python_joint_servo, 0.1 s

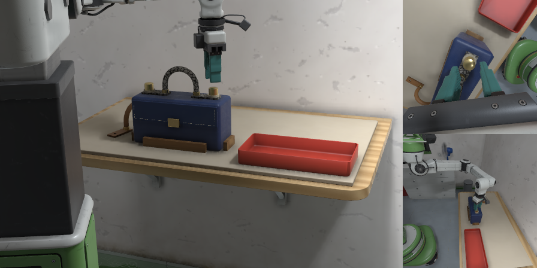R joints -4 84 90 98 -84 -90 165, 650 -338 209, 0 0 -100, -98 -19 0, 38. Torso joints 432. Base. Camera -962 -239 595, 95 -4 -32, -5 -100 -3
arm.servo_j([-0.072, 1.463, 1.573, 1.715, -1.463, -1.579, 2.875])
arm.gripper.move(0.038)
torso.move(0.432)
base.move(0.000, 0.000, 0.000)

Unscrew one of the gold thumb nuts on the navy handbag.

arm.servo_j([-0.072, 1.428, 1.603, 1.702, -1.424, -1.553, 2.924])
base.move(0.000, 0.000, 0.001)
